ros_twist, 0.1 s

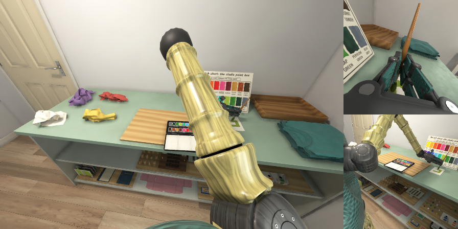R 375 -848 81, -71 -68 -17, -69 72 -1, 9. Base. Head -40 36. Camera 118 -57 572, 62 -52 -59, -64 -77 0

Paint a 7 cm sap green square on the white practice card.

twist: {linear: {x: 0.040, y: 0.042, z: -0.003}, angular: {x: 0.00, y: 0.00, z: 0.00}}
gripper: {position: 0.000}
cmd_vel: {linear: {x: 0.000, y: 0.000}, angular: {z: 0.00}}
head: {pan: 0.00, tilt: 0.00}
